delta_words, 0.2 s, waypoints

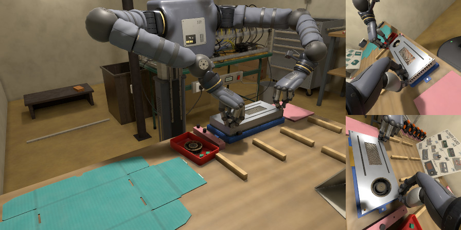R 178 394 759, -1 100 1, 96 1 -29, 4, tips 14 35 124, 24 54 125, 7 55 126, -10 42 56, -22 42 51. L 399 395 888, 0 100 0, 93 0 36, 4, tips 15 -36 125, 23 -55 126, 6 -55 125, -10 -43 56, -22 -41 51. Base. Camera 468, -2 43 90, 100 4 0

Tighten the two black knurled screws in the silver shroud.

R down 2 cw 19 close 4t502512496i498496499m499493496r500499501l500500500 L left 1 cw 18 close 4t501486495i499506497m501504498r500500500l500500500 B500500500
